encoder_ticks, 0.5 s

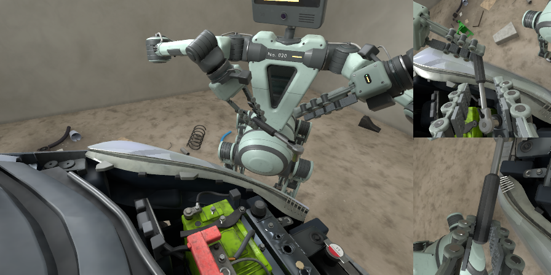R joints 95 41 -81 93 -54 79 10, 524 -30 956, -19 60 -78, 63 -54 -56, 19. L joints 78 36 -43 81 -65 101 -85, 563 89 1022, -18 -72 -67, -71 57 -42, 34. Torso joints 283. Camera 1081 26 1265, -77 -28 -57, -35 94 1
3134,2513,1129,3106,1436,2949,2161,19,2931,2452,1555,2967,1311,3195,1081,34,283

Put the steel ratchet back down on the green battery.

3202,2521,1030,3230,1097,2845,2299,0,2944,2455,1559,2948,1317,3213,1074,34,283
